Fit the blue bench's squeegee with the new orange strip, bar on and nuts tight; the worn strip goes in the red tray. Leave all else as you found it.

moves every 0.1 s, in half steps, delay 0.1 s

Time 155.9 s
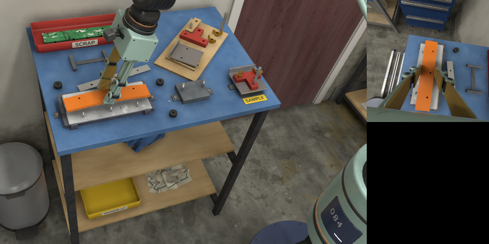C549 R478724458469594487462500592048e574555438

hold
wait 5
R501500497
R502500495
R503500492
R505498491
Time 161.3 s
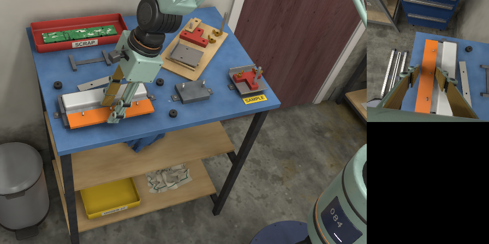C549 R482732449469594489462498593054e571556433

hold
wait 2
R500490500
R500478500
R500464500
R501458502500498500500
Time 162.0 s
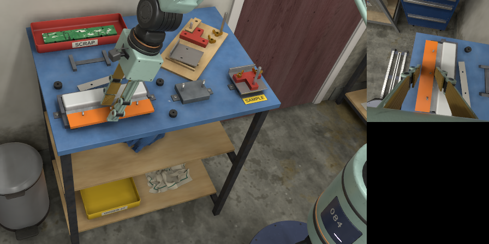C549 R482729449468594489462498593052e574553432

R499462518500496500500
R498472540500496500495
R497488567499494498500
R496496585497492499500
R495498596497490499500
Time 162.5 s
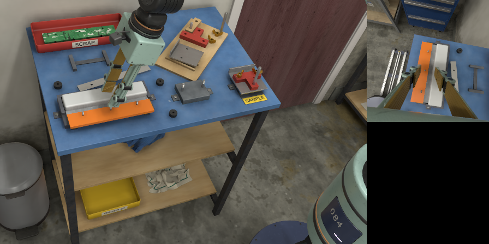C549 R482722458469594488458498591047e577553439

R496500600500490500492
R496500600500490500500
R496502598501490502500
R497512587501492502500
R499524566501494502500
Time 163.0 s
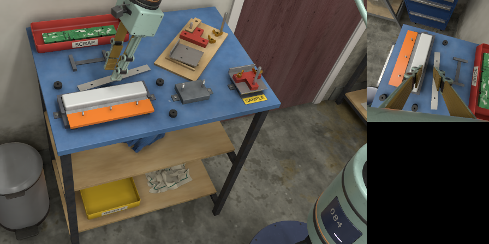C549 R481722484472594483450500586039e577561455

R498536540
R499542518503498501500
R499534503
R499520498
R500506500
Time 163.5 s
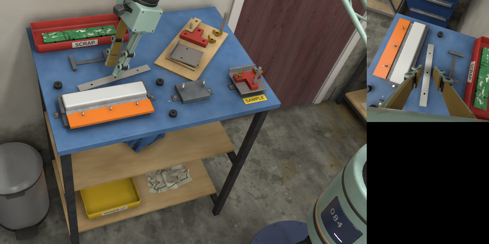C549 R480731492472594482447500585039e574568461

hold
hold
hold
hold
hold
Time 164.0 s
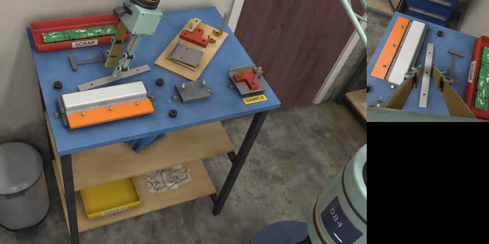C549 R481731492472594483447500585039e574568460

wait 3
R499502498
R499506498
R501514497
R502520499
R500524500498498501500
R500526500
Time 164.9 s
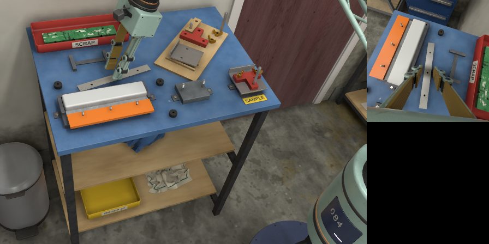C549 R481734492472594483447500585039e572570461

R500524500
R500516500
R500506500
hold
hold
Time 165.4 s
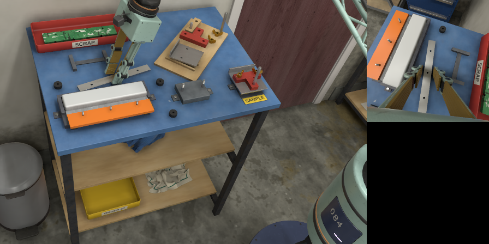C549 R481739492472594482446500584039e571572463

R500500500500502500482
hold
hold
hold
hold
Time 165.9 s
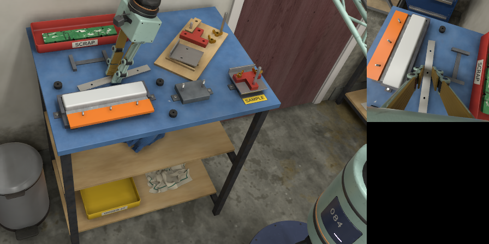C549 R481739492471594482447500585027e571572462

hold
R500500500500500500493
R500500500500500500504
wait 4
R500490500
R500476500
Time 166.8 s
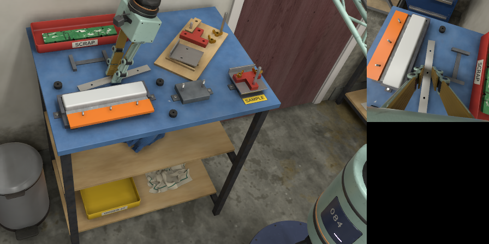C549 R481738492471594482447500585027e571572462

R500452500
R499436498
R500440491
R499454478499502498500
R502474451499506498500
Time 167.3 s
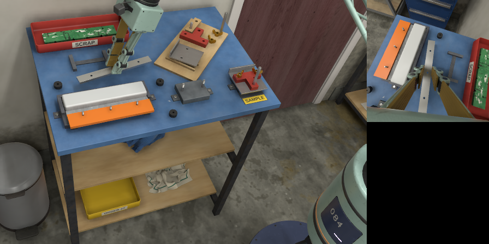C549 R481726490471594482447500585027e576564458

R501484423500510500500
R502492401500512500500
R500498393499514498500
R501500390499512498500
R500500397497512499500
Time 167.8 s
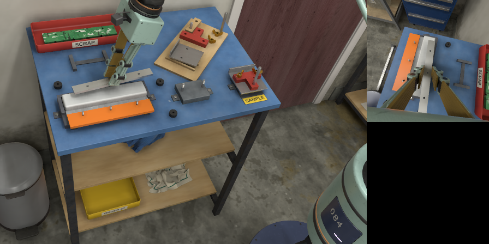C549 R481723468469594486457500590027e576555442

R502502416497508499500
R501506438497504499500
R501510467
R500510489
hold
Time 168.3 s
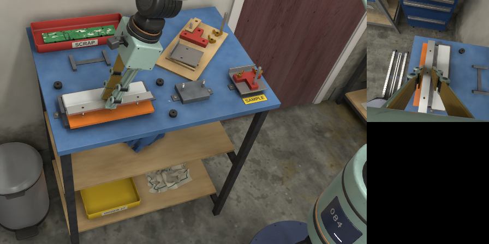C549 R481725451469594488462500593027e575553433

R501500502
hold
hold
hold
hold
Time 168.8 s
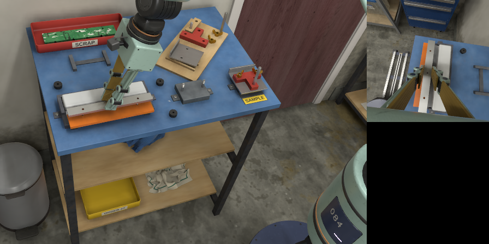C549 R481725451469594487462500593027e575553434

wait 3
R500502500500502500500
R498506501
R498508501
R500510500
R501510502
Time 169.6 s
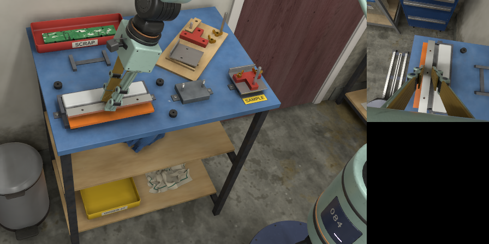C549 R481727451469594487463501593027e574554434

R501512502501502502500
R500510500
R500510500
R500510500
R500510500
